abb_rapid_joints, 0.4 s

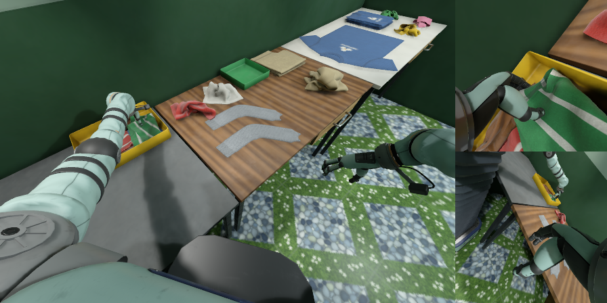R joints 49 77 -52 109 125 -64 -33, 426 -240 922, 0 -1 -100, 15 99 -1, 61, tips 13 3 105, 18 77 106, 4 77 105. L joints 48 40 13 31 24 -59 41, 591 603 815, 0 0 -100, -69 -72 0, 32, tips 13 -17 104, 17 -62 105, 4 -61 105. Torso joints 265. Base. Head 14 49. Camera 121 20 1382, 56 16 -81, 25 -97 -3
T_ROB_R: MoveAbsJ [48.5,76.7,-51.8,109.1,125.2,-63.9,-32.8], vmax, fine, tool0;
T_ROB_R: g_MoveTo 61.1;
T_ROB_R: Set_thumb [12.9,3.0,105.1];
T_ROB_R: Set_index [17.8,76.6,105.7];
T_ROB_R: Set_middle [3.5,76.7,105.5];
T_ROB_L: MoveAbsJ [48.0,39.9,12.9,30.9,24.5,-59.4,40.5], vmax, fine, tool0;
T_ROB_L: g_MoveTo 32.2;
T_ROB_L: Set_thumb [12.6,-16.9,104.3];
T_ROB_L: Set_index [17.3,-62.0,105.0];
T_ROB_L: Set_middle [3.6,-61.3,105.2];
Set_torso [265.2];
Set_base [0.0,0.0,0.0];
Set_head [14.3,48.6];

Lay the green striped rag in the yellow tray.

T_ROB_R: g_MoveTo 61.4;
T_ROB_R: Set_thumb [13.0,3.1,104.9];
T_ROB_R: Set_index [17.8,76.0,105.7];
T_ROB_R: Set_middle [3.5,76.5,105.4];
T_ROB_L: MoveAbsJ [47.6,39.8,13.2,32.2,24.7,-60.5,40.9], vmax, fine, tool0;
T_ROB_L: g_MoveTo 31.9;
T_ROB_L: Set_thumb [12.5,-16.6,104.4];
T_ROB_L: Set_index [17.3,-62.1,105.1];
T_ROB_L: Set_middle [3.7,-61.4,105.1];
Set_head [14.2,48.6];
